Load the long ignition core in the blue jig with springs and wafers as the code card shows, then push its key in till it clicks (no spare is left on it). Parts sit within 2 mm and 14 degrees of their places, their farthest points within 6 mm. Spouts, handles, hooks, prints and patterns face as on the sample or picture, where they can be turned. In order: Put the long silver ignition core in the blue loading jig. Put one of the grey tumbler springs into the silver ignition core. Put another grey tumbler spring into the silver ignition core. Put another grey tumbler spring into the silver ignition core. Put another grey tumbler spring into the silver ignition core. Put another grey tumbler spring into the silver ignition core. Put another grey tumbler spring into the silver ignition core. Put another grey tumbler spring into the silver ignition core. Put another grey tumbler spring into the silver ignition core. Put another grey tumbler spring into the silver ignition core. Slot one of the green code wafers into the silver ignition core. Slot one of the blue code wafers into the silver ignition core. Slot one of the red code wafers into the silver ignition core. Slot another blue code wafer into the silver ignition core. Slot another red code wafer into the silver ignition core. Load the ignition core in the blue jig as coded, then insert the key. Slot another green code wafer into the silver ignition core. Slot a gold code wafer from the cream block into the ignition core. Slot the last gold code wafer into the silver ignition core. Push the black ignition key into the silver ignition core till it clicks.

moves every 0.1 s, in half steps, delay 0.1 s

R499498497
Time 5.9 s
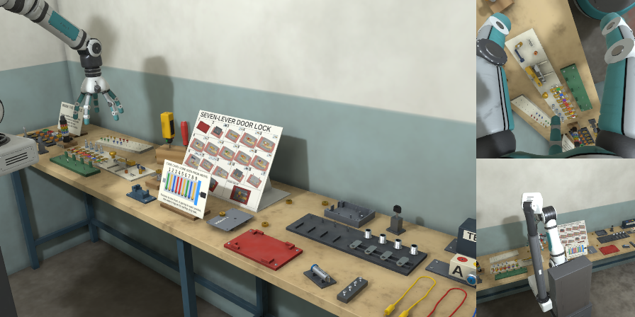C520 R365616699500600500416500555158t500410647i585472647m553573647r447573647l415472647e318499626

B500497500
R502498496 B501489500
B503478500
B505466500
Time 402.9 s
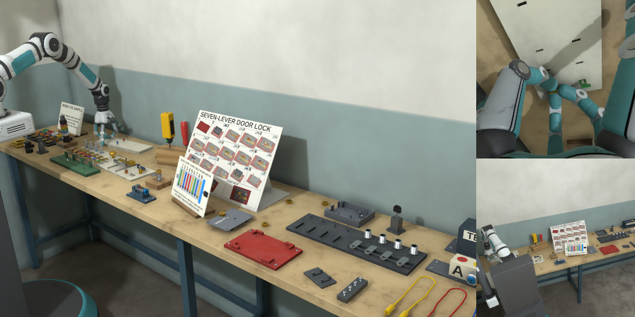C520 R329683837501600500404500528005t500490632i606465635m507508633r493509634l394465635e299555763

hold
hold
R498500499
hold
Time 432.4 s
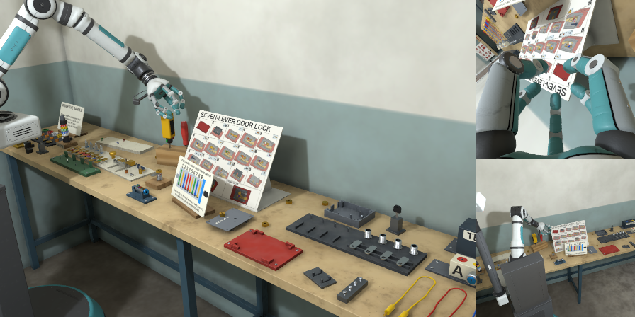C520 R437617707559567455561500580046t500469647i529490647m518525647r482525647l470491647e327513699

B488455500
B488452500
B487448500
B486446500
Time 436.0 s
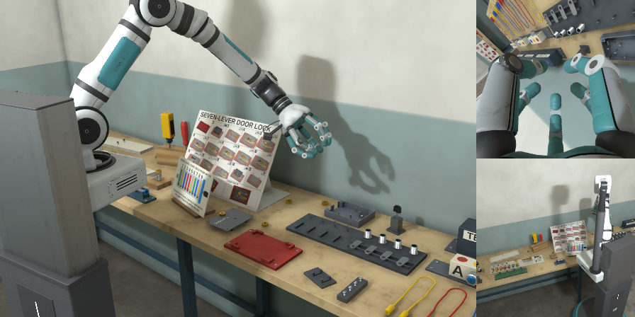C520 R557618580559567455560500580046t500469647i529490647m518525647r482525647l470491647e446514572

B504437500
B503438500
B503442500
B503449500
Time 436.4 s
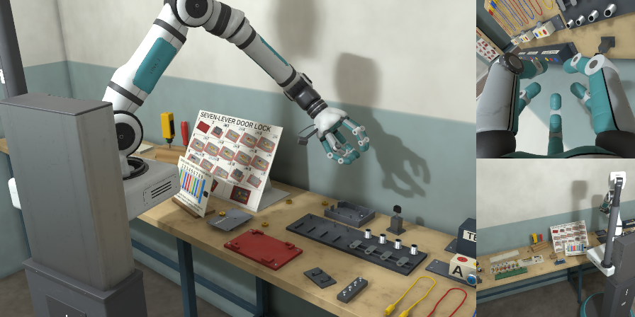C520 R581618566559567455560500580046t500469647i529490647m518525647r482525647l470491647e470513558

B502458500
B501470500
B501483500
hold
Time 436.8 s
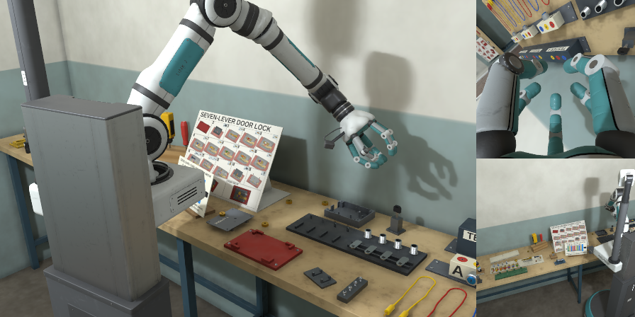C520 R596618558559567455560500580046t500469647i529490647m518525647r482525647l470491647e486513549

hold
hold
hold
hold
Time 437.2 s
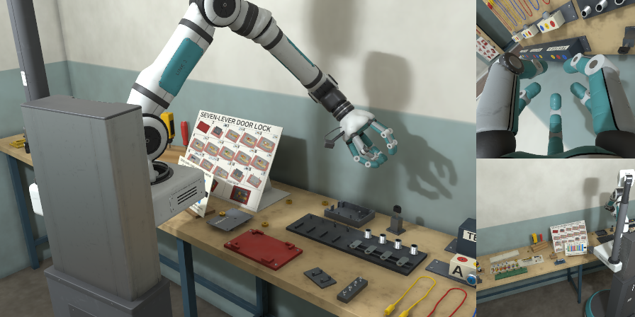C520 R595617558559567455560500580046t500469647i529490647m518525647r482525647l470491647e487513548

hold
hold
hold
R502498512
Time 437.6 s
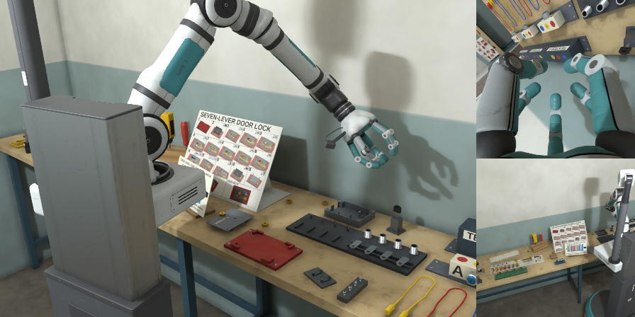C520 R596618558559567455560500580046t500469647i529490647m518525647r482525647l470491647e487513548

R509498525
R517498544500502500500
R522502557500504500500
R527514571500506500500
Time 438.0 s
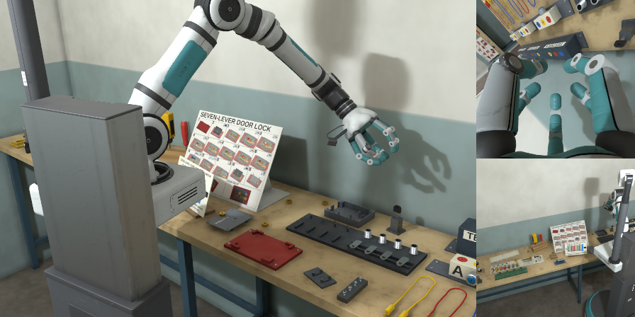C520 R598618565559567454561500579046t500469647i529490647m518525647r482525647l470491647e489516551

R529530577500506500500
R525558566500508500500
R519582549501508498500
R511594530501508498500
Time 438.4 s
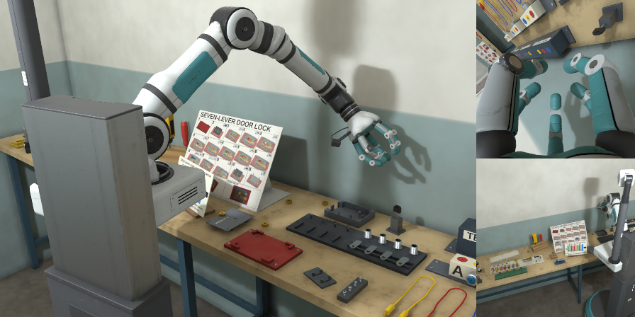C520 R604627580555567451566501575046t500469647i529490647m518525647r482525647l470491647e497528561

R506592517501506498500
R504582510500506500500
R503572508500504500500
R501560507
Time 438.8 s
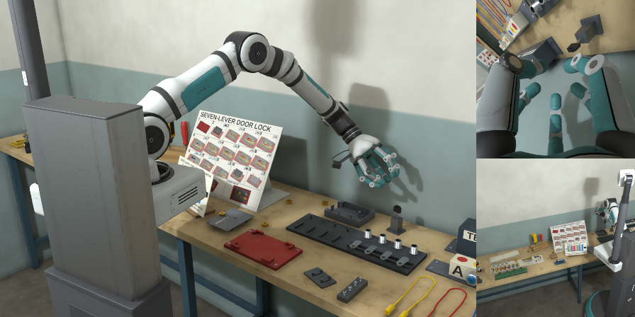C520 R606647584553567448570501572046t500469647i529490647m518525647r482525647l470491647e504544568

R500546504501502498500
R501532503
R499522502
R497512501
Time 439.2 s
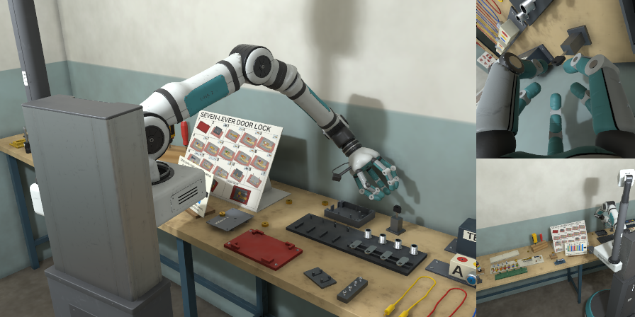C520 R607656585553567447571500571046t500469647i529490647m518525647r482525647l470491647e507553571

R498502499
hold
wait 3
R499496497
hold
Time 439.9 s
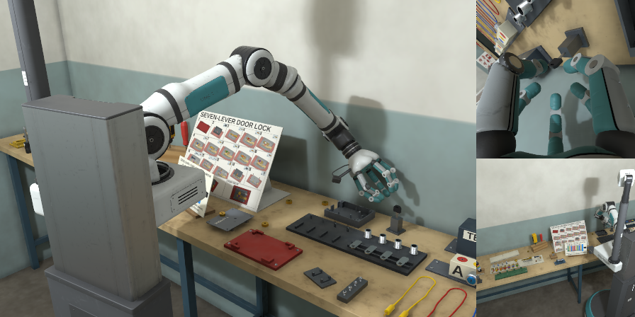C520 R607658585553567447571500571046t500469647i529490647m518525647r482525647l470491647e507554571

R499498497
hold
hold
R503504493
R508512486
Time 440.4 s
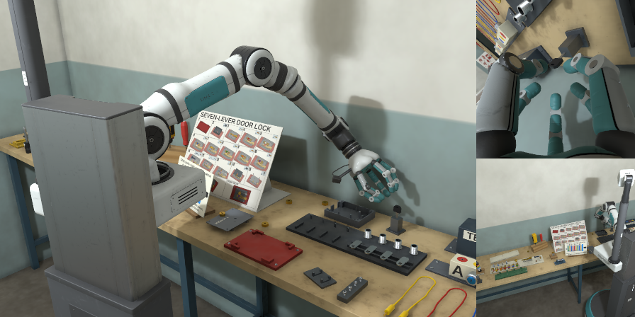C520 R607658585553567447571500571046t500469647i529490647m518525647r482525647l470491647e507554571

R513522479502502501500
R515526478502504501500
R517526479
R516520481500502500500
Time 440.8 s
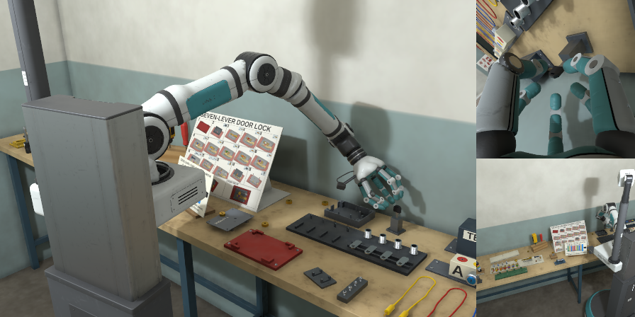C520 R610663581551567447572500569046t500469647i529490647m518525647r482525647l470491647e509558570

R511514483
R506510490
R502504494
hold
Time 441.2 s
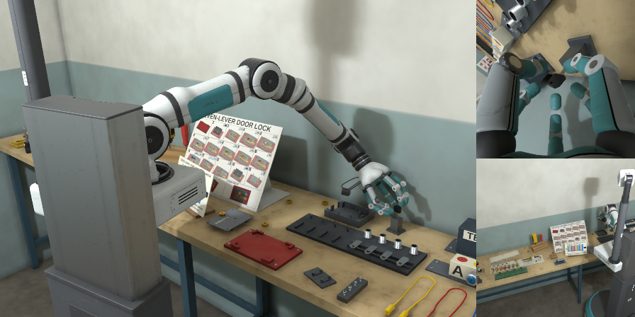C520 R613666578551567446572500569046t500469647i529490647m518525647r482525647l470491647e511562568

hold
Rt500502500i497501500m499498500r501498500l503500500
Rt500505500i494502500m497495500r503495500l506501500
Rt500505500
Rt500505500i494502500m497495500r504495500l506502500
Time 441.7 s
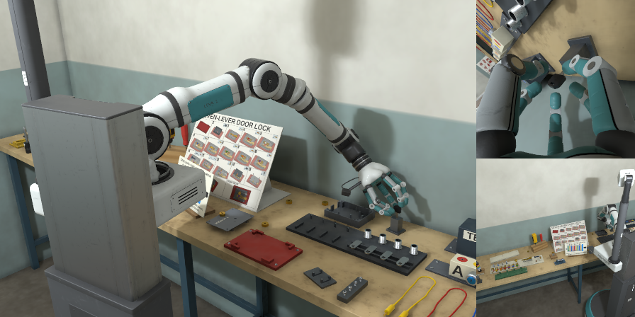C520 R613666578551567446572500569039t500472647i526491647m516523647r484522647l474491647e511562568

Rt500505500i494502500m497495500r504495500l506502500
Rt500505500i494502500m497495500r504495500l506502500
Rt500505500i494502499m496495499r504495499l506502499
Rt500505500i493502499m496495499r504495499l506502499
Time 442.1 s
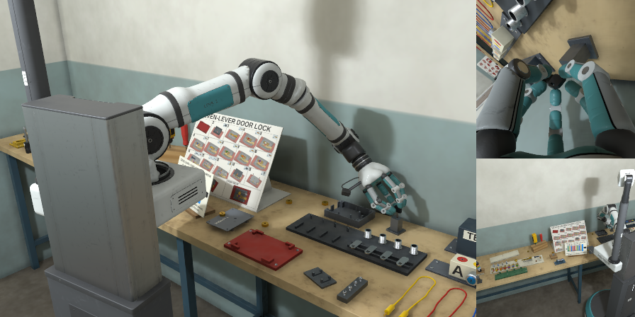C520 R613666578551567446572500569026t500479647i519494647m513517647r488517647l481493647e511562568

Rt500505500m496496500r503495500l506502500
Rt500505500i500501499m497496500r503496500l500501500
Rt500505500m497496500r503496500l500500499
Rt500505500m500499500r504495500
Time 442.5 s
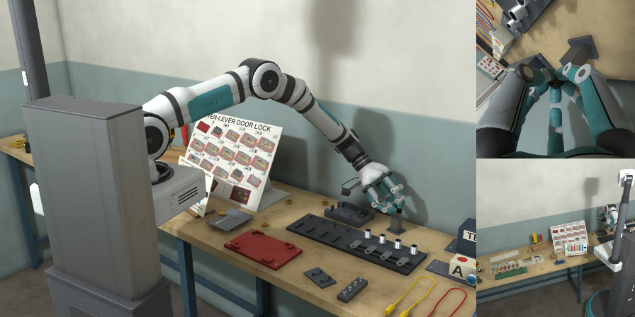C520 R613666578551567446572500569014t500485647i516494647m509513647r492512647l483494648e511562568

Rt500505500i500501500r500499499
Rt500505500i500501500
Rt500506500m500500499
Rt500506500l500501500
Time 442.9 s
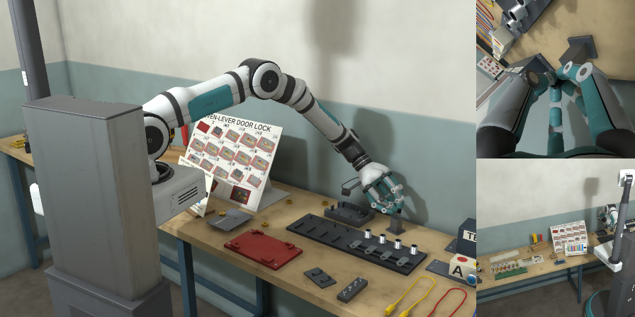C520 R613666578551567446572500569009t500491647i517493647m509513647r492511647l483493647e511562568

Rt500504497i494503497m495493496r504494497l507503497
Rt500507494i487505493m491487492r509487492l514505493
Rt500507493r509487491
Ri491505495r507489493l511505494
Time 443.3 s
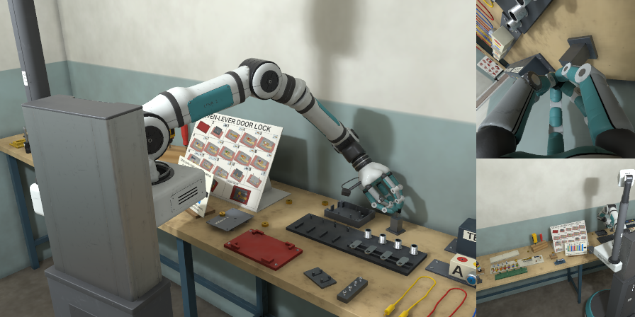C520 R613666578551567446572500569005t500493646i513494645m508511646r494510646l485494646e511562568

Rt500508495
Rr506489493l511506493
Ri492506495
Rr507488492
Rt500509495
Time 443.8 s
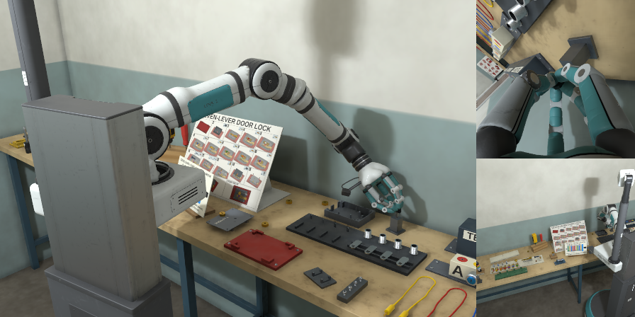C520 R613666578551567446572500569005t500493646i513494645m508511646r494509646l486494646e511562568

R498496499i491506494m492488492r507487491l512506492
R498490499l512507492
R498480499t500509494i490507494m491488492r507486491
R499466497t500510494m491488491l513507492
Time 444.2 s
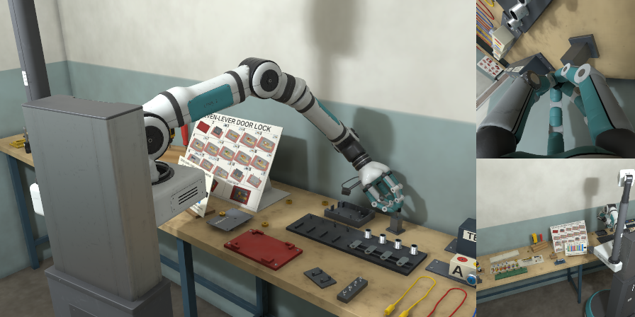C520 R613665578551567446572500569004t500493646i513494645m507511646r494509646l486494645e511562568

R499458497i490507493m491487491r507485490
R498456499
R496456499i489507493r508485489l514507491
R486456492m491486490r508484489
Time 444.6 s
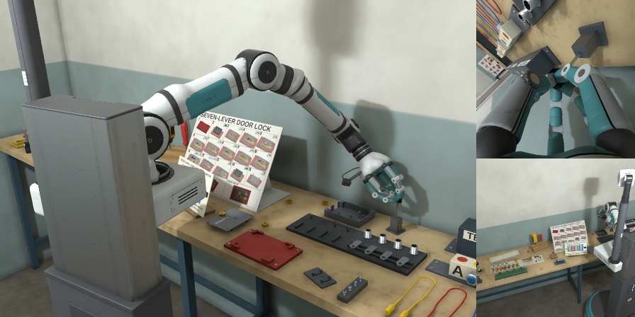C520 R613657578551567447572500569004t500493646i512494645m507511646r494509646l486494645e510556567

R470458488l514508491
R446466489
R422474490499502502500
R406482492502500512500
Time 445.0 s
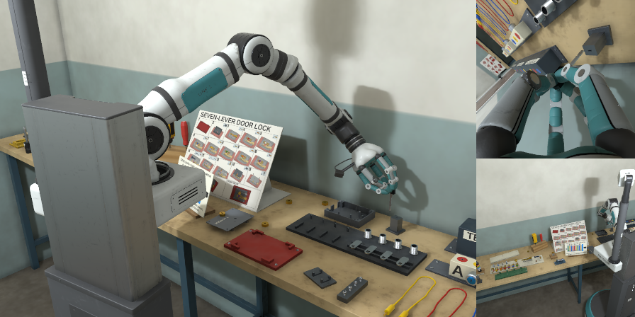C520 R604649576551567447572500569004t500493646i512494645m507510646r494509646l486494645e506545566

R399486494505498524500t500511493i489508493
R400492496508496533500
R404496498509496536500
R411498496511496537500r508483488l514509491
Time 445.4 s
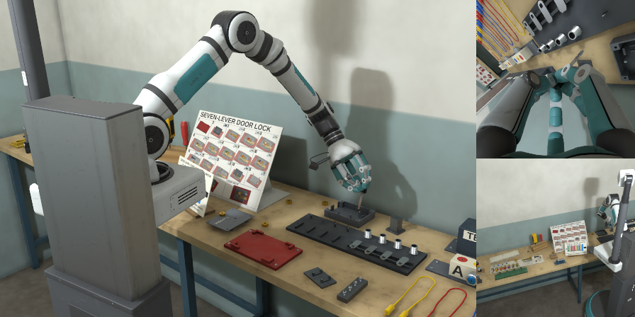C520 R583647575540577451570510571004t500493646i512494645m507511646r494509646l486494645e497531563

R416498499511496537500
R421498498510496539500
R421500498513496538500
R424500497513496538500
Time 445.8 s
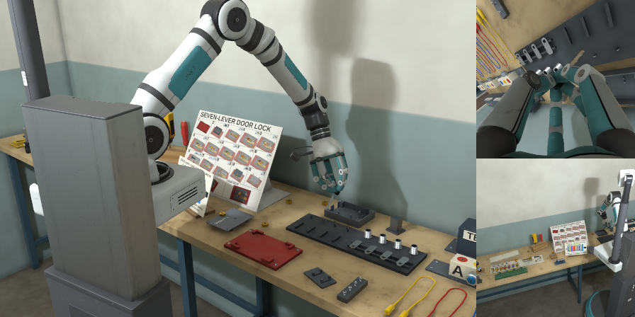C520 R564647575519589458563522575004t500493646i512494645m507511646r494509646l486494645e492523560

R425500498514494536500
R427500499515494536500
R425500498515496536500
R426502496516498535500
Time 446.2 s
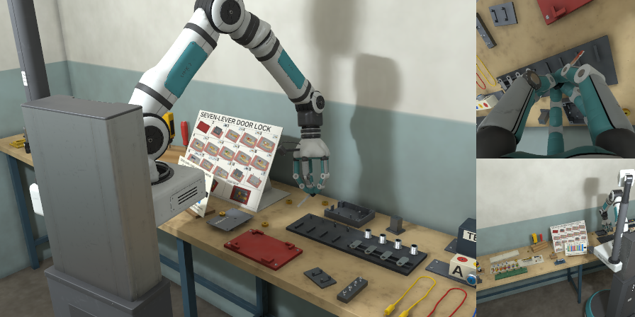C520 R548648576497595468553529580004t500493646i512494645m507511646r494509646l486494645e489518556

R427502499519498533500i490508493r507482488l513510491
R425502498519496533500
R424500497519498533500
R422500501521500534500
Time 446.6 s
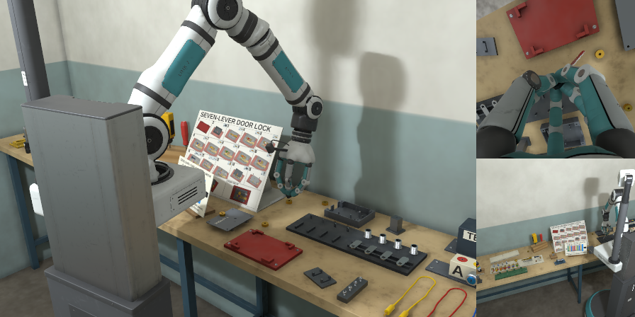C520 R531648576474594480544530585004t500493646i512494645m507510646r494509646l486494645e487515552

R419502502521500532500
R416504505524502531500
R411504507525504529500
R408506515526506528500
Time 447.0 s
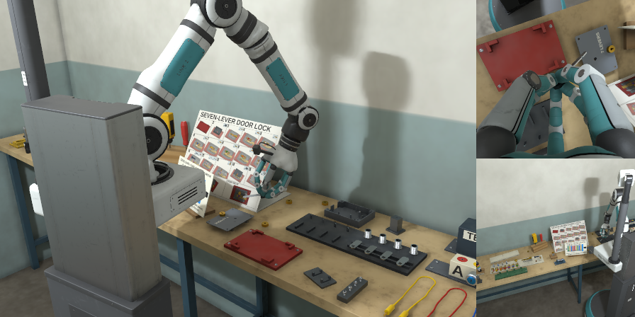C520 R512649577452588495538525589004t500494645i512495645m507511646r494509646l487494645e487514550

R404508519526508526500
R400508524527510524500t500510494i491509494m492485490r507481487l512510492
R397508530527512519500
R399510537524516514500
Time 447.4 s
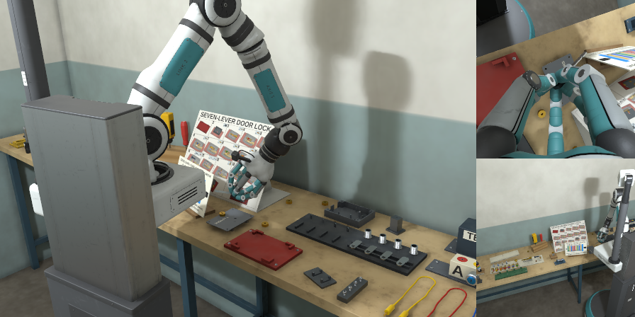C520 R491650583438577515540515591004t500494645i512495645m507511646r494509646l487494645e487513549

R400510544522516511500
R403510549519518506500
R405512554519518501500
R406512557516518498500
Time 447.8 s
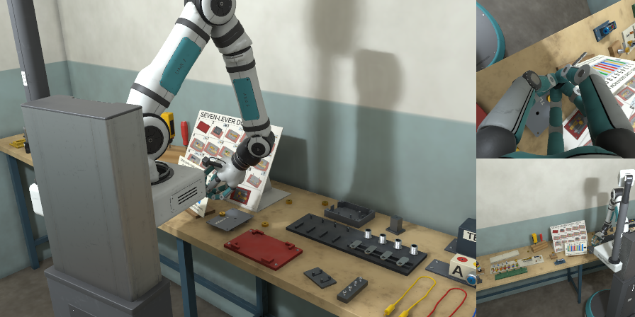C520 R470653593436569534550504586004t500494645i512495645m507511646r494509646l487494645e483513553

R409514560512518496500
R412514564509518493500
R415518567508516490500
R417522568505516487500
